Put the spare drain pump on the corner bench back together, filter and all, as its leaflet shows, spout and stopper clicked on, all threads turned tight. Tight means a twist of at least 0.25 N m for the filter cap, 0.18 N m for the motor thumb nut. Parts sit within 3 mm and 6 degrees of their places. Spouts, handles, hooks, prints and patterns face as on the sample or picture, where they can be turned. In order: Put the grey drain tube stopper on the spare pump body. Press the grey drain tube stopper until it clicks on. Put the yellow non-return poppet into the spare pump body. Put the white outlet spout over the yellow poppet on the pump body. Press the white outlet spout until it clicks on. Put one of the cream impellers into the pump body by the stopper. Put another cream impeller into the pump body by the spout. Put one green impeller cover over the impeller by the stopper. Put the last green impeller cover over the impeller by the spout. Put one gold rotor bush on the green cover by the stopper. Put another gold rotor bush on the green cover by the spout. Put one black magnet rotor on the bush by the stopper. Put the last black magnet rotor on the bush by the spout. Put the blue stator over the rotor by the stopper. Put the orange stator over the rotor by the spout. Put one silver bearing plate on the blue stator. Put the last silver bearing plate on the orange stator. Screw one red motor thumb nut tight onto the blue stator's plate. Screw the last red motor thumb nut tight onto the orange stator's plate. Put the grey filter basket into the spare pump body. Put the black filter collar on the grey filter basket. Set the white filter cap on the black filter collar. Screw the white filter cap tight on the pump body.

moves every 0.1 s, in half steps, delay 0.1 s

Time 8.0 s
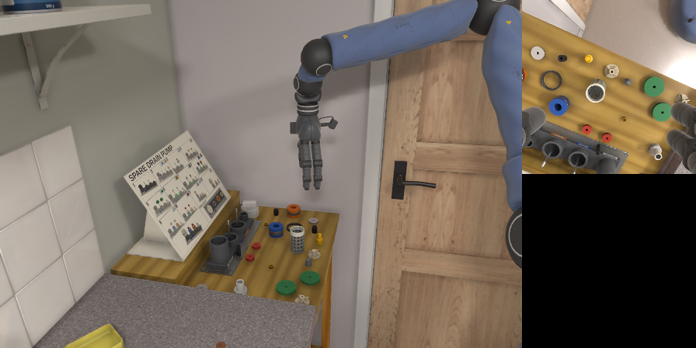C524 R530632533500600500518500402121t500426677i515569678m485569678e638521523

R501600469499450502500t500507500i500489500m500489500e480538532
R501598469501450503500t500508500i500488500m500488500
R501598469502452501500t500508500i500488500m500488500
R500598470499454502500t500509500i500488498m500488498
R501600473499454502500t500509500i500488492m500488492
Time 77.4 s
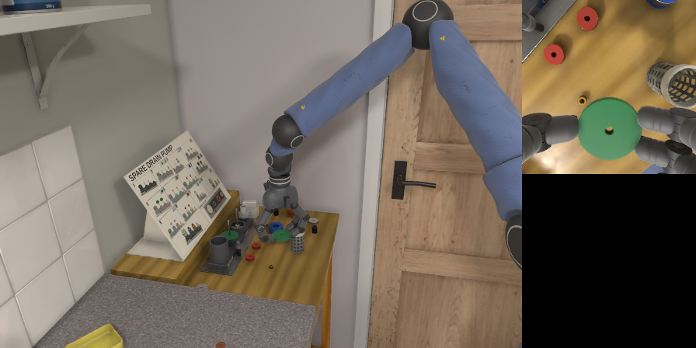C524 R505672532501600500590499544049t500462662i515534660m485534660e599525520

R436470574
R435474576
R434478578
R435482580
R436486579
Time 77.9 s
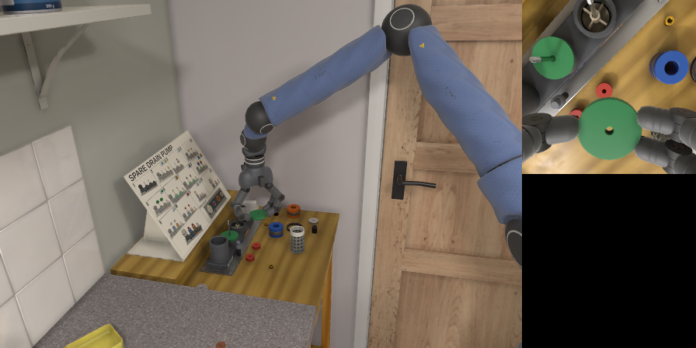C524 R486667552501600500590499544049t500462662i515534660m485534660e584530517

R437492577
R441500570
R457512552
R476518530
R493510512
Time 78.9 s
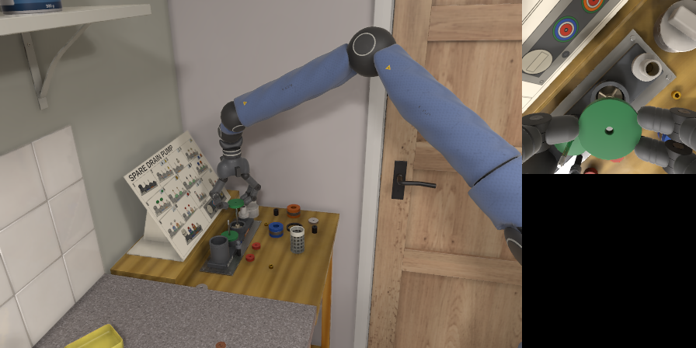C524 R472669569500600500590499544049t500462662i515534660m485534660e569539516

R503498499
R504500500499500502500
R504506500
R504510500
R503512499
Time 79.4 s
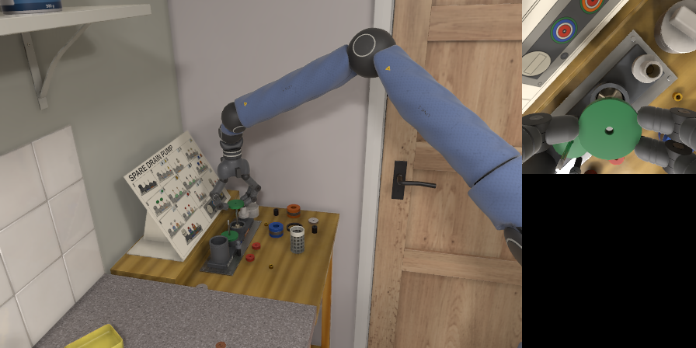C524 R472671569500600500590500544049t500462662i515534660m485534660e569540517

R501512498
R502512497
R504512497
R503512499
hold
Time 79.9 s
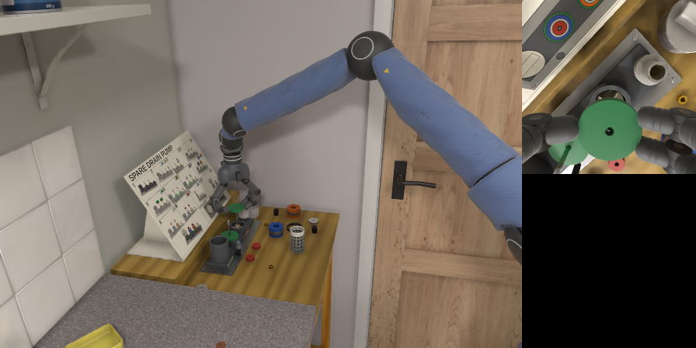C524 R472674569500600500590500544049t500463661i515534660m485534660e568542518

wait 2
R503500499t500503499i500499500m500498499
R503496499t500499500i500499500m500499500
R505484498t500499501i500501501m500501502
R505472498t500499502i500502502m500502503
R504466497m500501503
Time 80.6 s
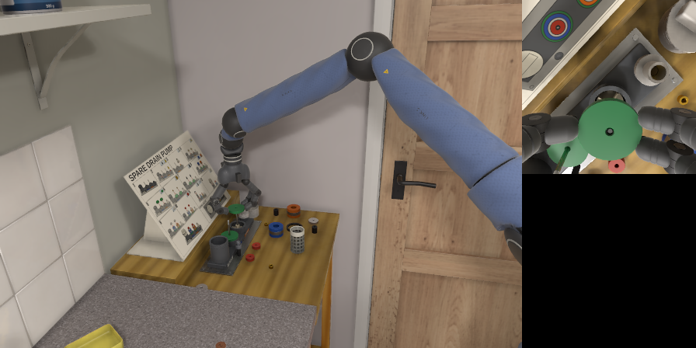C524 R472673569500600500590500544052t500461662i515535661m485536662e569541517

R505470496
R502480497i500501502m500500501
hold
hold
Rt500500499
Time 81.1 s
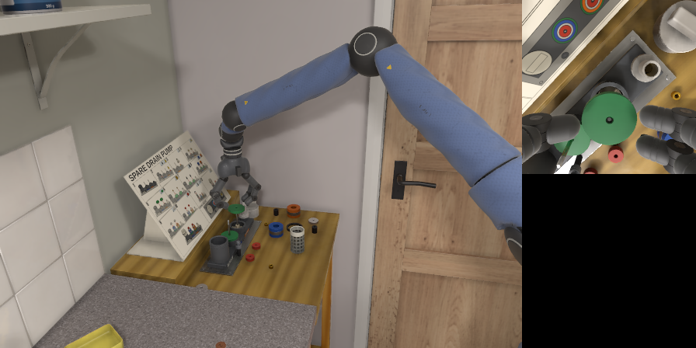C524 R473669569500600500590500544053t500462663i515537663m485537663e569539516

R504496497t500504496i500496497m500496497
Rt500512496i500488497m500488497
Rm500488497
Ri500490499m500490499
Rt500503499i500494499m500494499
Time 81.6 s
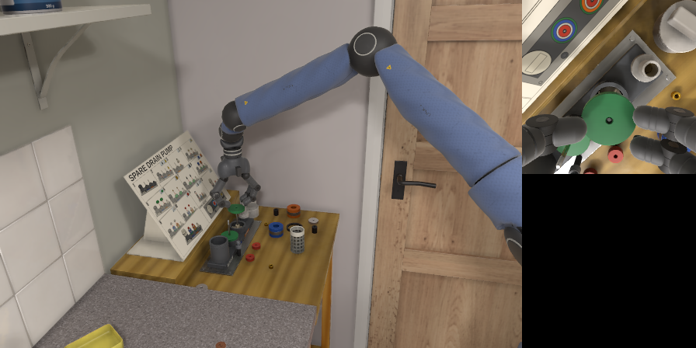C524 R473669569500600500590500544032t500472659i515527661m485527661e569539516

Rt500504500i500498500m500498500
Rt500508497i500497498m500497498
Rt500501500i500497500m500497500
Rt500500499i500497499m500497499
Rt500507497i500491497m500491497
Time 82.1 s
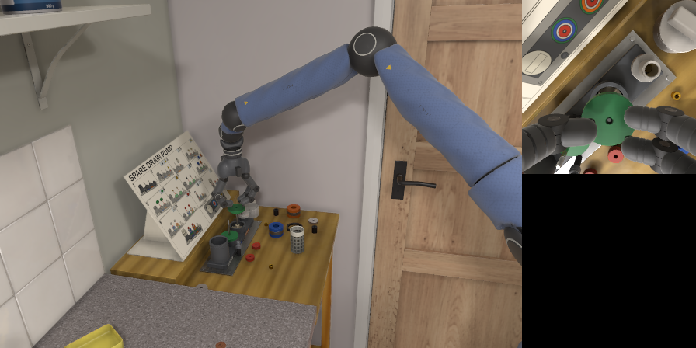C524 R473669569500600500590500544021t500478658i515522660m485521660e569539516

Rt500501499i500498499m500498499
Rt500508497i500494498m500494498
R504498497t500497503i500504502m500504502
R504508497
R501520498
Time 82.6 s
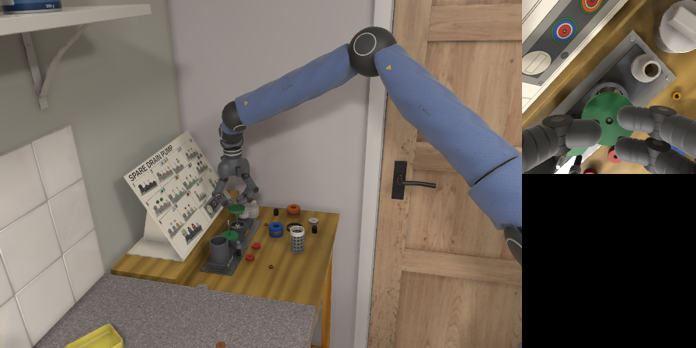C524 R473670569500600500590500544016t500480658i515519659m485518659e569539516

R501530498
R503532499t500499500
R504536497t500498501m500501501
R503540499
R503542499
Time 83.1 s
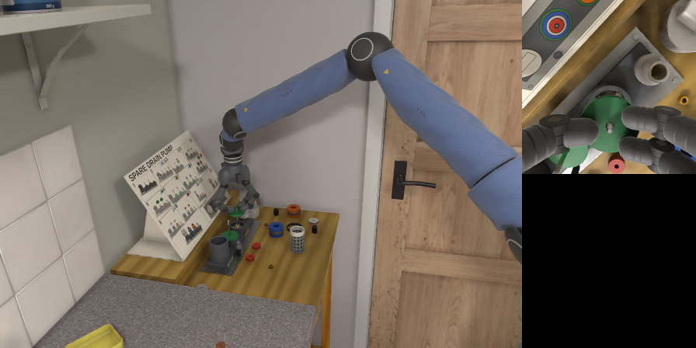C524 R472677569500600500590500544019t500479658i515520659m485520659e567544518

R503540499t500498502i500501502
R504538497t500497502m500501502
R504538497
R505530498
R504520500m500502501
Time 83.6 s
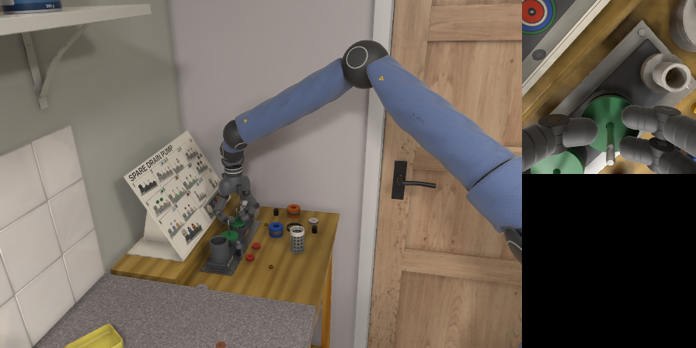C524 R472686569500600500590500544020t500478658i515520660m485520660e566548520

Rm500502502
R503514499t500498502
Ri500502502
Rm500503502
hold
R505506498m500503503
R505500498i500502503
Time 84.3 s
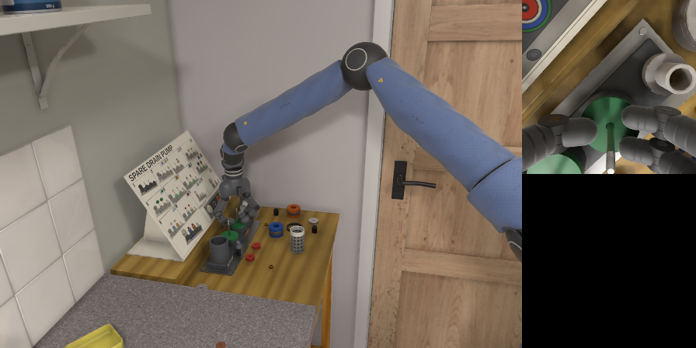C524 R472687569500600500590500544020t500478658i515520659m485520659e565548520

R505498498
R505494498
R505478498
R505456498t500500501
R504426497t500502499i500500499m500500499
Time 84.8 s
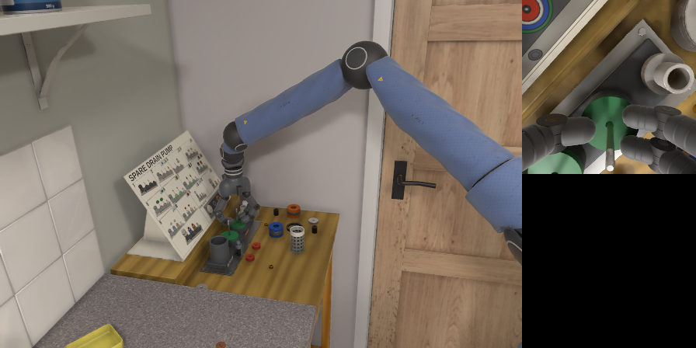C524 R473683569500600500590500544024t500476660i515522662m485522662e567546519

R505412496i500499498m500498498
R511422481e511472488
R520450463i500499499
R536482440
R546504421
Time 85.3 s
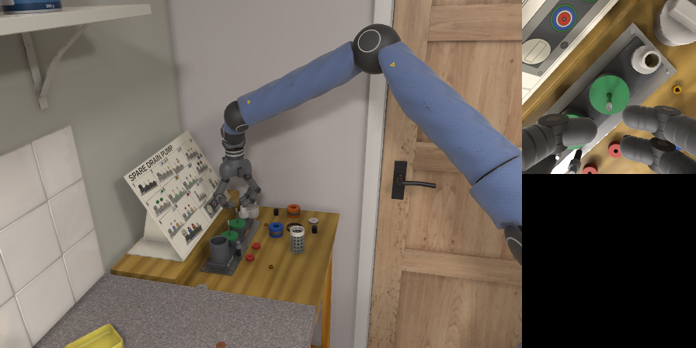C524 R476668564499600500590501544021t500478659i515521660m485521660e575535517

R552520410
R550530409
R549538411
R548542414
R549544415
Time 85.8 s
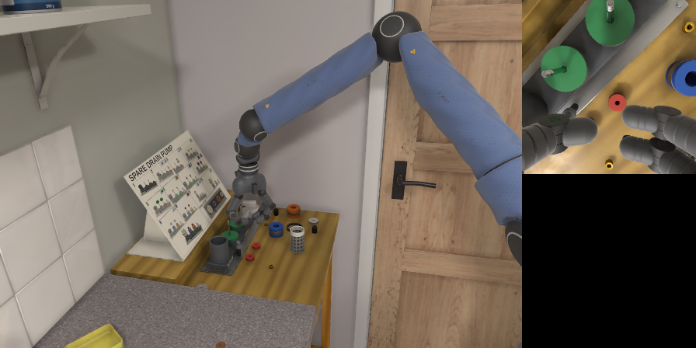C524 R488676541499600501590500544020t500478659i515521660m485521660e586531520

R548546417
R547546419
R542546425
R532536442
R523526462
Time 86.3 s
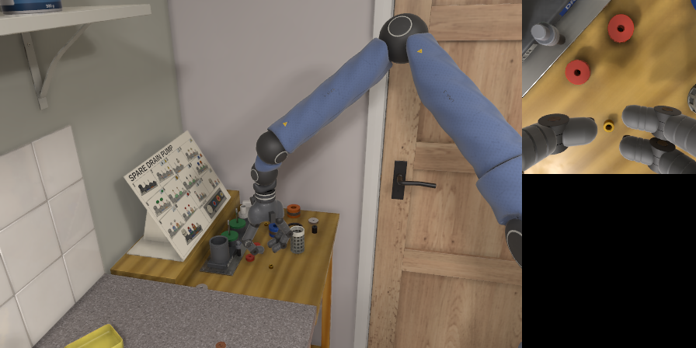C524 R500689520500600501590500545020t500478659i515521660m485521660e589534523

R513512480
hold
hold
hold
R503512499
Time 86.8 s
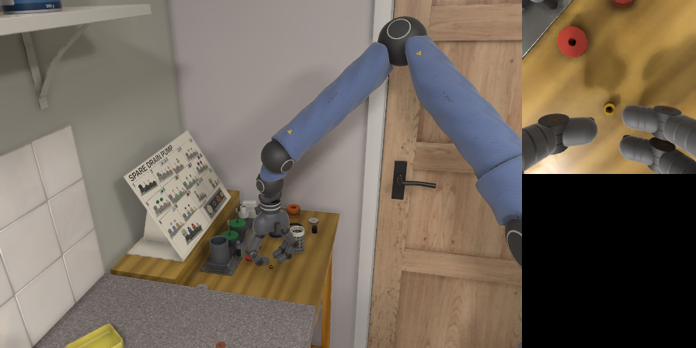C524 R502691518500600500590500544020t500478659i515521660m485521660e589535524

R503524499
R502528501
R501520498
R502510497
hold
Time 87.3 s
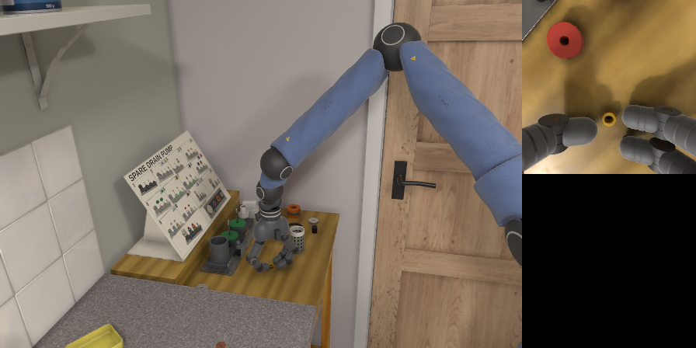C524 R502697518500600500590500545020t500478659i515521660m485521660e587538526

hold
hold
Rt500504500i500496500m500496500
Rt500505500i500495500m500495500
Ri500495500m500495500
Rt500504500i500495500m500495500
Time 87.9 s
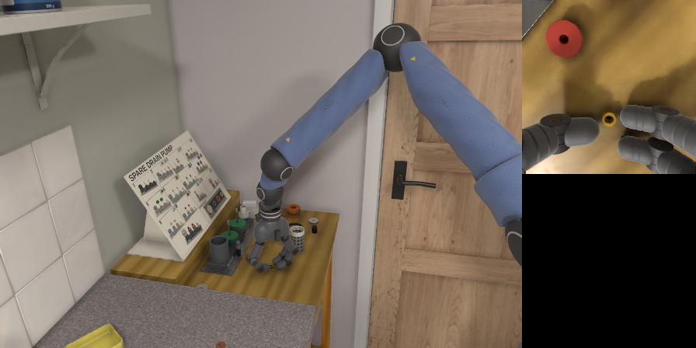C524 R502698518500600500590500545013t500482659i515517660m485517660e587539526

Rt500503500i500495500m500495500
Rt500503500i500495500m500495500
Rt500504500i500495500m500495500
Rt500499500i500500499m500495500
R503496499t500501499i500498499m500500499
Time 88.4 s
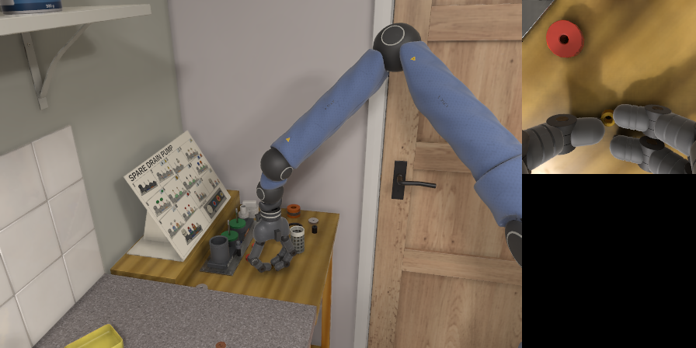C524 R502697518500600500590500545005t500485660i515513661m485511660e587538526

Rt500502498i500497498m500500499
R501492498t500503498
R500478500i500496499m500499500
R495458504t500503498
R485434515i500496498
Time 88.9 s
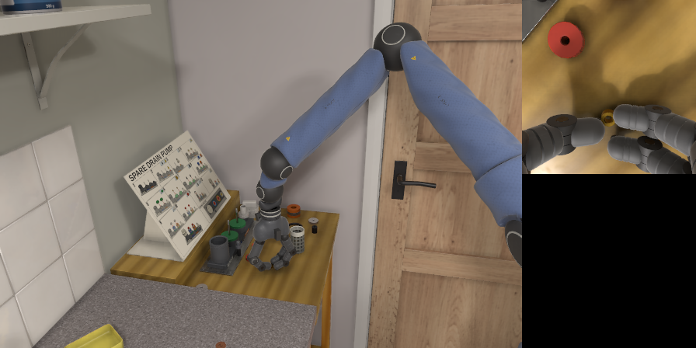C524 R502695518500600500590500545004t500485659i515513661m485510659e588536525

R473420524498500499500
R459418537
R447426546
R441434552
R438442555
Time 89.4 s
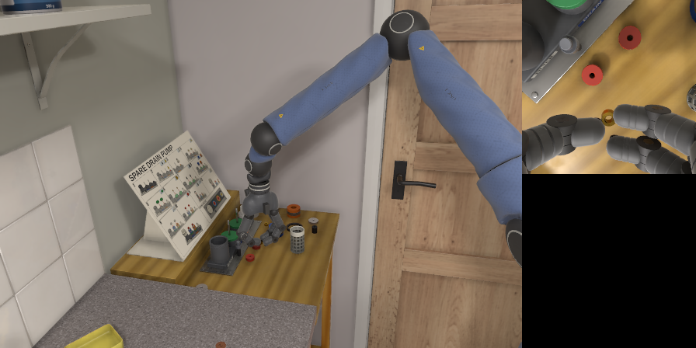C524 R489674529500600499590500544004t500485659i515513661m485509659e587530519

R435452560
R434460562
R434474562
R437488556
R455508539
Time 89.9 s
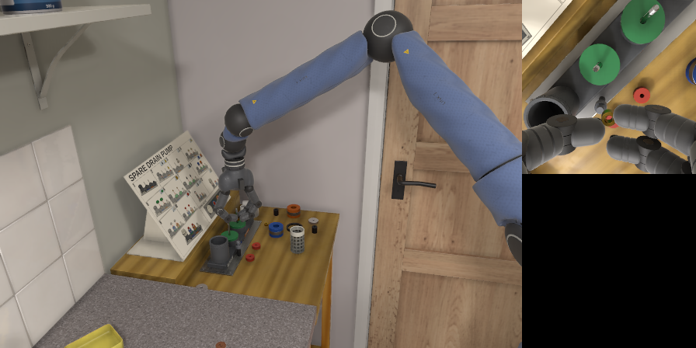C524 R471666545501600499590500544004t500485659i515513661m485509659e572532513

R477518521
R495512509
hold
hold
R502496497
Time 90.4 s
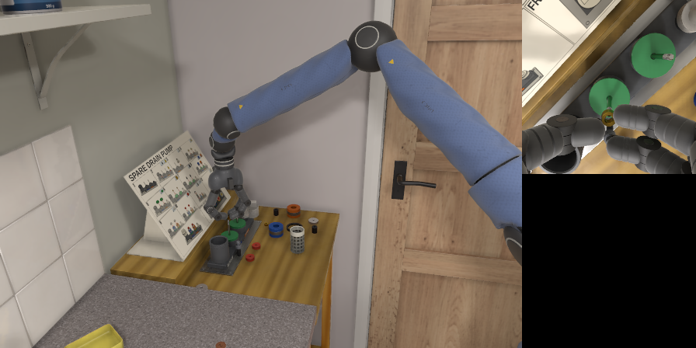C524 R468669548500600499590500544004t500485659i515513661m485509659e569535513

hold
hold
R504504497502500501500
R505512496
R505516496502500501500
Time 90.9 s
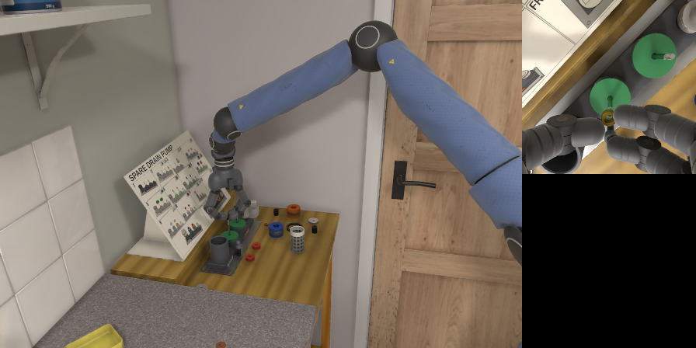C524 R468670548500600500590500544004t500485659i515513661m485509659e569536513

R503520499
R503536499
R503550499
R503552499
R503542499
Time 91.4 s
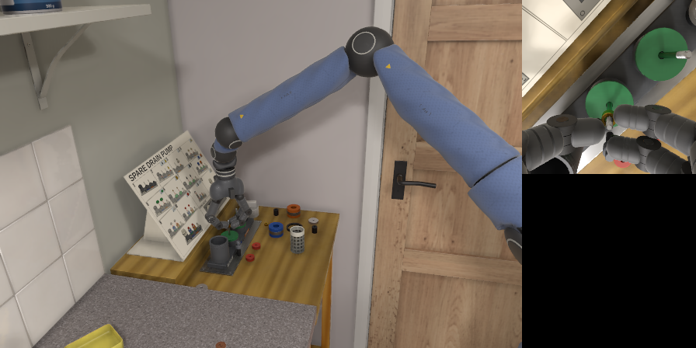C524 R468681548500600500590500544004t500485659i515513661m485509659e566541516

R502522497
hold
hold
hold
Rt500502500
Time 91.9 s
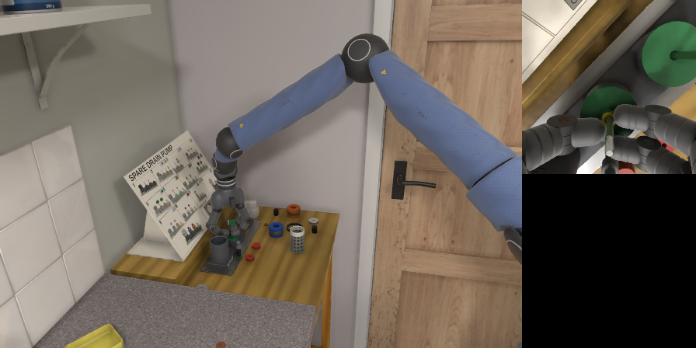C524 R468685548500600500590500544004t500485659i515513661m485509659e566543516

Rt500501500i500499499
Rt500499500i500501500m500501500
Rt500497500i500502500m500503500
Rt500496499i500504500m500504500
Rt500495500i500505500m500505500
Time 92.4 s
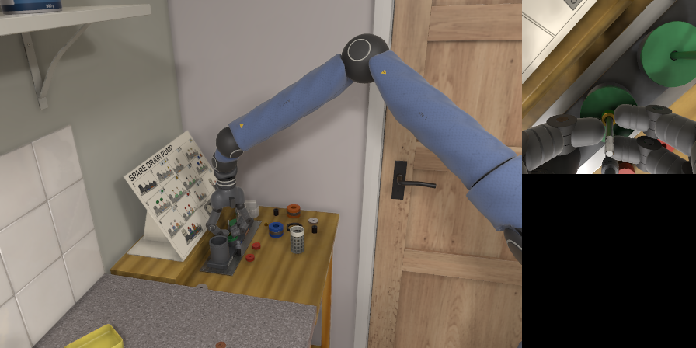C524 R468685548500600500590500544008t500483659i515515661m485511659e566543516

Rt500496500i500506500m500509501
Rt500497500i500504499
hold
hold
R504492497
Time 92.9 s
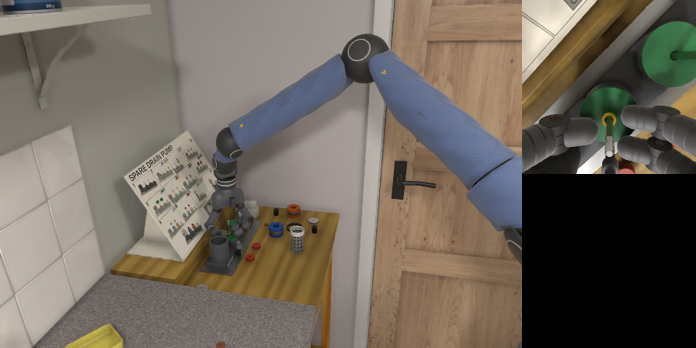C524 R468685548500600500590500544019t500479659i515520660m485520660e566543516

R503476499
R503454499
R503428499
R508412502500498500500
R522422519500496500500
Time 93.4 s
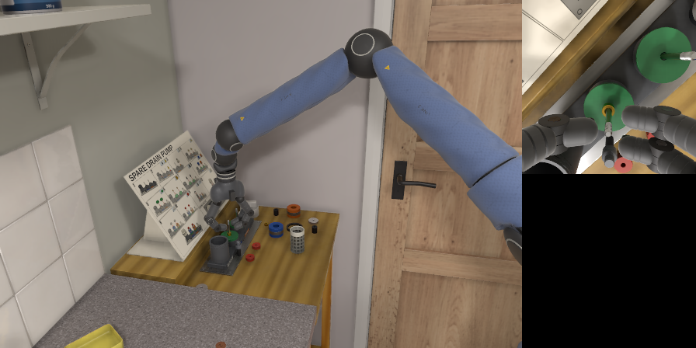C524 R468675548499600500590500544019t500478659i515520660m485520661e569536514

R538448539501492498500
R556482561501490498500
R565508568500488500500
R569530570500488500500
R565538568500488500500
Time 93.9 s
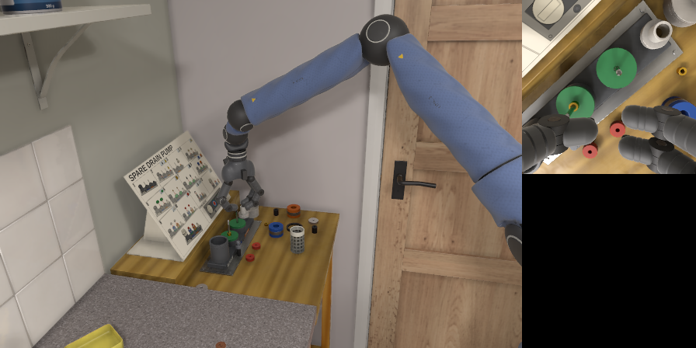C524 R482670563499600500585501553019t500478659i515520660m485520661e579533518

R563548564501488498500
R560554561501490498500
R554562555502492501500
R547562547502492501500
R534554530500494500500
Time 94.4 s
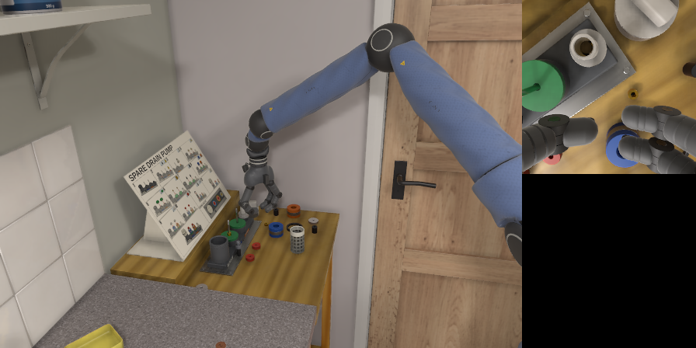C524 R495684578500600500580500560019t500478659i515520660m485520661e583541526

R517538514
R509520505
hold
hold
hold
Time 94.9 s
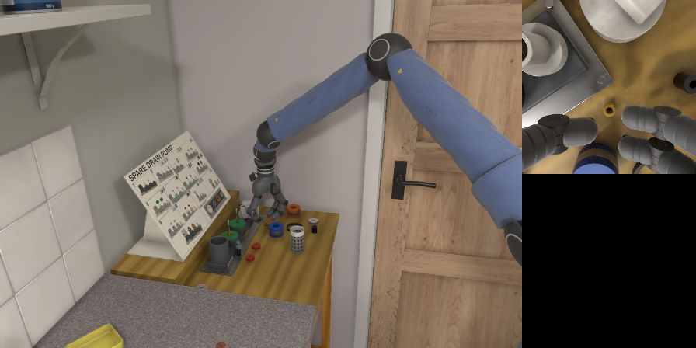C524 R499691582500600499579500561020t500478659i515520660m485520661e583544528

R502510497502500501500
R502522497
R502526497
R501520498
R504510497
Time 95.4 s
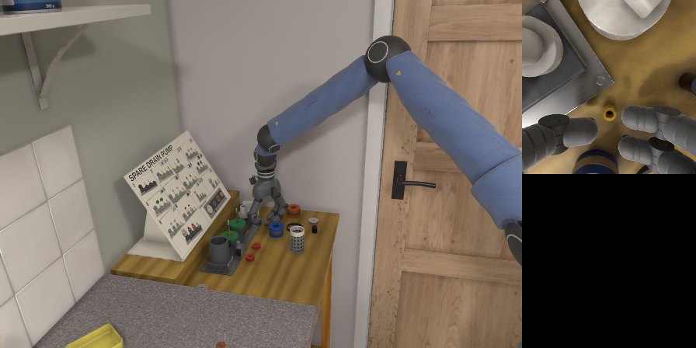C524 R499696581500600500579500561020t500478659i515520660m485520661e582547529

hold
hold
hold
R501496498t500506500i500496500m500495500
R500496500i500495500
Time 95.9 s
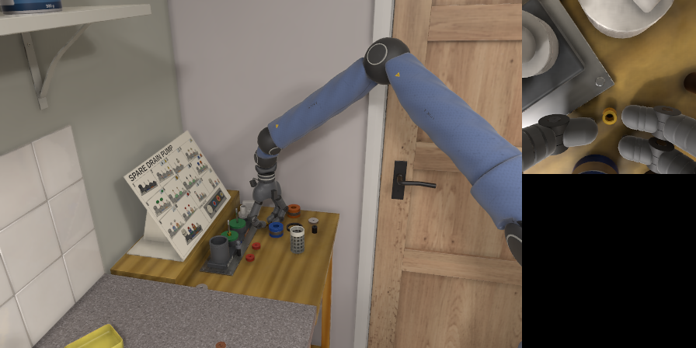C524 R499697581500600500579500561018t500479659i515520660m485519661e582547529

Rt500506500m500494500
Rt500504500i500495500m500494499
Rt500503500i500495500m500494500
Rt500503500i500495500m500495500
Rt500499500i500500499m500495500
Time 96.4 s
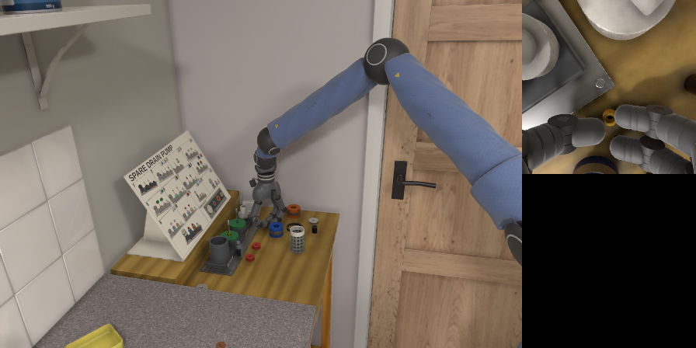C524 R499697582500600500579500561004t500486659i515514661m485510660e582547529

Rt500500499i500499499m500500499
R501494498t500502498i500498498m500500499
R501478498e495506502
R498454495i500497499m500499499e498492495
R491426491e495478484
